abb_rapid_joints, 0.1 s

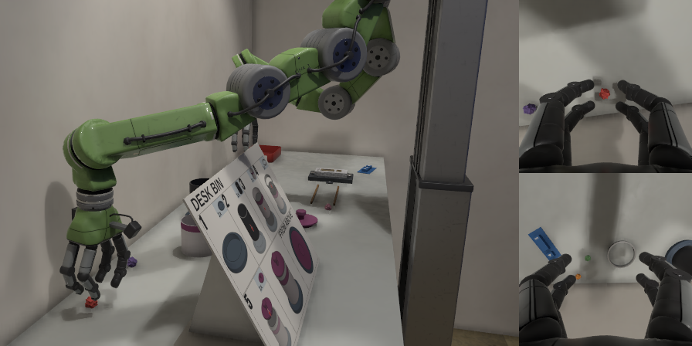R joints 8 -15 45 86 113 155 15, 438 -247 165, 0 0 -100, 0 100 0, 98, tips 18 -57 147, 18 57 147, -18 57 147, -18 -57 147. L joints 37 24 31 25 154 94 12, 512 515 52, 6 -1 -100, 21 98 1, 33, tips 19 24 147, 18 -24 147, -18 -24 147, -18 24 147. Torso joints 843. Base. Camera 63 1200 465, 21 -94 -26, -97 -22 2
T_ROB_R: MoveAbsJ [8.1,-15.4,44.6,86.4,113.5,155.4,15.4], vmax, fine, tool0;
T_ROB_R: g_MoveTo 97.8;
T_ROB_R: Set_thumb [18.4,-56.9,146.8];
T_ROB_R: Set_index [18.4,56.9,146.8];
T_ROB_R: Set_middle [-18.4,56.9,146.8];
T_ROB_R: Set_ring [-18.4,-56.6,146.6];
T_ROB_L: MoveAbsJ [37.4,24.4,31.0,25.3,154.3,93.5,12.3], vmax, fine, tool0;
T_ROB_L: g_MoveTo 32.5;
T_ROB_L: Set_thumb [18.8,24.2,146.8];
T_ROB_L: Set_index [18.4,-24.3,146.8];
T_ROB_L: Set_middle [-18.4,-24.2,146.8];
T_ROB_L: Set_ring [-18.4,24.3,146.6];
Set_torso [842.5];
Set_base [0.0,0.0,0.0];

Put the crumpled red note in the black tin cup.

T_ROB_R: MoveAbsJ [8.1,-15.3,44.5,86.4,113.5,155.4,15.5], vmax, fine, tool0;
T_ROB_R: g_MoveTo 98.3;
T_ROB_R: Set_thumb [18.4,-56.4,147.3];
T_ROB_R: Set_index [18.4,57.4,146.3];
T_ROB_R: Set_middle [-18.4,57.4,146.3];
T_ROB_L: MoveAbsJ [37.3,28.4,24.5,23.5,156.5,88.0,14.5], vmax, fine, tool0;
T_ROB_L: g_MoveTo 33.3;
T_ROB_L: Set_thumb [18.8,25.0,147.2];
T_ROB_L: Set_index [18.4,-24.4,146.9];
T_ROB_L: Set_middle [-18.4,-24.5,146.9];
T_ROB_L: Set_ring [-18.4,24.7,146.7];
